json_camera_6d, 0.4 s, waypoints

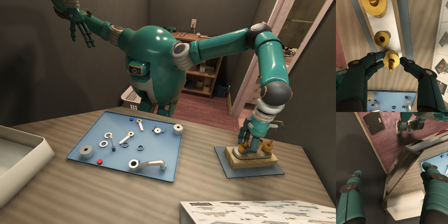R -447 -367 780, -7 78 62, 83 39 -40, 126, tips 0 -75 146, 12 74 147, -12 74 147. L 295 131 576, -6 78 62, -18 60 -78, 31, tips 0 25 146, 12 -23 147, -12 -23 147. Base. Camera 545, 7 -78 -63
{"right": {"position": [-0.447, -0.367, 0.780], "rotation": [0.549, -0.492, 0.675, 0.833, 0.386, -0.396], "gripper": 0.126, "thumb": [0.000, -0.075, 0.146], "index": [0.012, 0.074, 0.147], "middle": [-0.012, 0.074, 0.147]}, "left": {"position": [0.295, 0.131, 0.576], "rotation": [0.981, 0.160, -0.109, -0.185, 0.604, -0.776], "gripper": 0.031, "thumb": [0.000, 0.025, 0.146], "index": [0.012, -0.023, 0.147], "middle": [-0.012, -0.023, 0.147]}, "base": [0.000, 0.000, 0.000]}

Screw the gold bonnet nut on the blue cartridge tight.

{"right": {"position": [-0.447, -0.366, 0.780], "rotation": [0.549, -0.493, 0.675, 0.833, 0.386, -0.396], "gripper": 0.126, "thumb": [0.000, -0.075, 0.146], "index": [0.012, 0.074, 0.147], "middle": [-0.012, 0.074, 0.147]}, "left": {"position": [0.295, 0.131, 0.576], "rotation": [0.753, -0.374, 0.542, 0.656, 0.499, -0.567], "gripper": 0.037, "thumb": [0.000, 0.028, 0.145], "index": [0.012, -0.026, 0.147], "middle": [-0.012, -0.026, 0.147]}, "base": [0.000, 0.000, 0.000]}
